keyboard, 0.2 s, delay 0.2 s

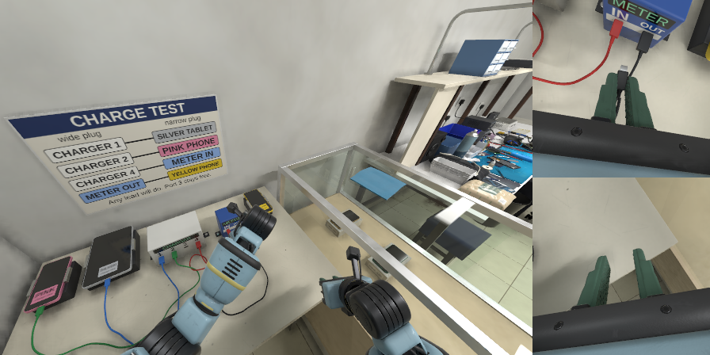R 180 548 246, -9 81 57, 99 0 15, 29. L -85 550 397, -32 86 41, 79 0 61, 11. Base. Camera 633, 0 59 81, 100 0 0

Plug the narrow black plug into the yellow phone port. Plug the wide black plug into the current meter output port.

L> x11 B 0 -1 -2.3
